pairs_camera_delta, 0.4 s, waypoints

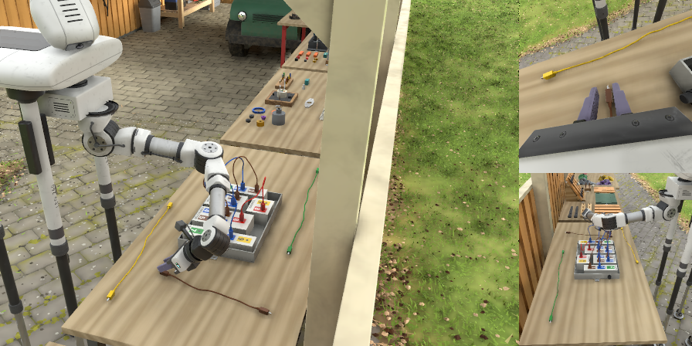R -286 277 1523, -73 39 56, 38 -44 81, 26. Base. Camera 1026, 2 -88 -48

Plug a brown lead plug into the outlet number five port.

position x=-2 y=+21 z=+14 rotation rx=-0.2 ry=+3.4 rz=+2.0 | base forward=+0 left=+0 turn_left=+0.0
